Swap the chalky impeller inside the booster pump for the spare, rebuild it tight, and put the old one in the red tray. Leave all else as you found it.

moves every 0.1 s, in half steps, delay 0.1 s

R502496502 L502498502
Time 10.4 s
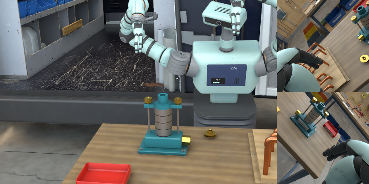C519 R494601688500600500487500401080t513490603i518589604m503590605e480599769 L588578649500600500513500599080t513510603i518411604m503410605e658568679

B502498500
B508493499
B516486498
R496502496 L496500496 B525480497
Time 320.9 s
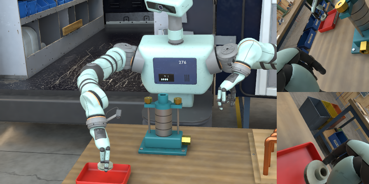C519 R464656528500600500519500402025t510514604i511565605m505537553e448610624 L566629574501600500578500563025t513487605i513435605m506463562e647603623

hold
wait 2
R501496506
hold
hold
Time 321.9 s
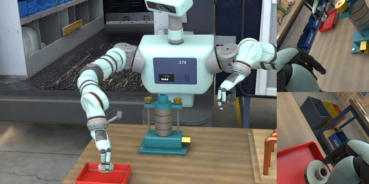C519 R465658529500600500519500402025t510514604i511565605m505537553e447611624 L566629574501600500578500563025t513487605i513435605m506463562e647603623

R500532504t504527493
R499528506e510514497
R499520506e508510497
R499508506e508508497
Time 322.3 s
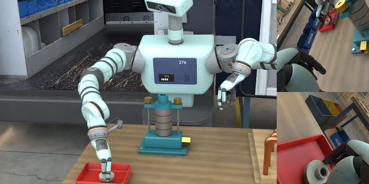C519 R465666529500600500519500402025t511514604i511565605m505537553e448614624 L566629574501600500578500563025t513487605i513435605m506463562e647603623

hold
R500500504
hold
hold
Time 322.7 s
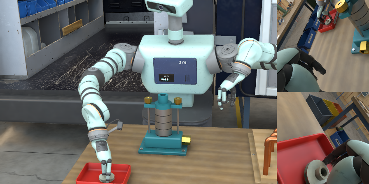C519 R465666529500600500519500402025t511514604i511565605m505537553e448615624 L566629574501600500578500563025t513487605i513435605m506463562e647603623

R500498504
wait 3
Rt502523495i504478495
R500500504t501510499i502491499
Rt500499500i500501500
Rt500499500i499501500
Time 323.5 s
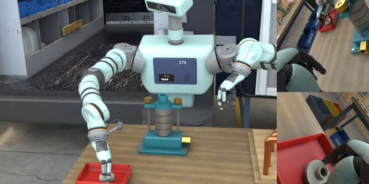C519 R465666529500600500519500402026t511512604i512565605m505537553e448615624 L566629574501600500578500563025t513487605i513435605m506463562e647603623

R499500506t500499500i499502500
Rt500498500i499502500
Rt501496500i500504500
R499492506t501492500i501509500m500499504
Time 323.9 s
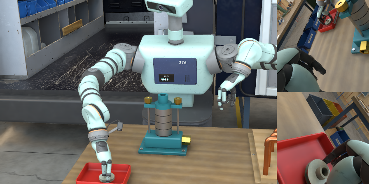C519 R465667529500600500519500402029t511510604i511568605m505537553e448615624 L566629574501600500578500563025t513487605i513435605m506463562e647603623

R500480504t501494500i501506500m500500505
R500464504t501497500i501503500m500501506
R499452506m500500505
R499446508m500500504
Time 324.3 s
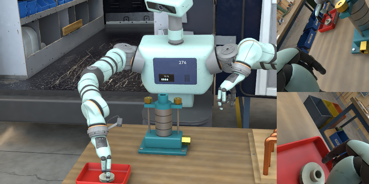C519 R465662529500600500519500402038t512505604i512574605m505537558e448613624 L566629574501600500578500563025t513487605i513435605m506463562e647603623

R499434512m500499503
R498428518
R495430526
R493440531m500500501
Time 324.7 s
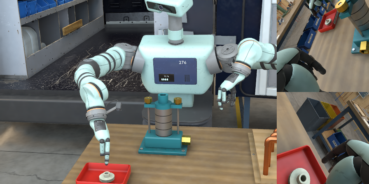C519 R464646532500600500519500402038t513505604i512574605m505536562e442604627 L566629574501600500578500563025t513487605i513435605m506463562e647603623

R495454530
R495468526e483480514
Re495486506
R499494506
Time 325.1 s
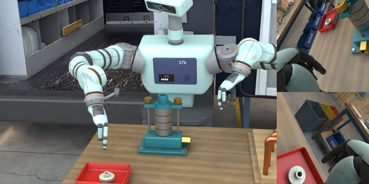C519 R463639536500600500519500402038t513505604i512574605m505536562e437600630 L566629574501600500578500563025t513487605i513435605m506463562e647603623

hold
hold
R500496504
hold
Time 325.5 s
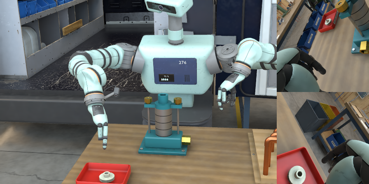C519 R463639536500600500519500402038t513505604i512574605m505536562e437599630 L566629574501600500578500563025t513487605i513435605m506463562e647603623

hold
hold
hold
hold
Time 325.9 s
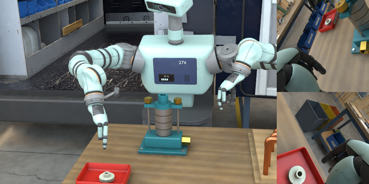C519 R463639536500600500519500402038t513505604i512574605m505536562e437599630 L566629574501600500578500563025t513487605i513435605m506463562e647603623

hold
hold
hold
hold
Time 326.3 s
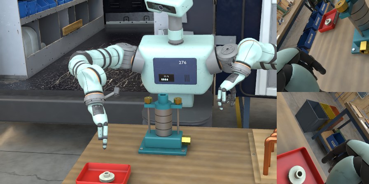C519 R463639536500600500519500402038t513505604i512574605m505536562e437599630 L566629574501600500578500563025t513487605i513435605m506463562e647603623

done
